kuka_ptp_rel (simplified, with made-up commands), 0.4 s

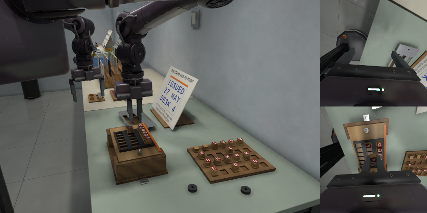R joints 95 29 -112 125 -72 -8 119, 323 -83 898, 0 -1 -100, 91 -42 0, 17. L joints 90 69 -110 130 -75 -12 52, 330 257 890, 0 0 -100, 99 -13 0, 110. Torso joints 757. Base. Camera -87 -661 1203, 63 69 -36, 74 -67 -1

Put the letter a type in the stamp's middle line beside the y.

R: PTP_REL {A1 -4.31, A2 -3.61, A3 -2.24, A4 -2.71, A5 2.17, A6 -4.83, A7 -0.46}
R: GRIP(0.0)
L: PTP_REL {A1 -0.09, A2 0.05, A3 -0.03, A4 0.01, A5 0.09, A6 -0.11, A7 -0.06}
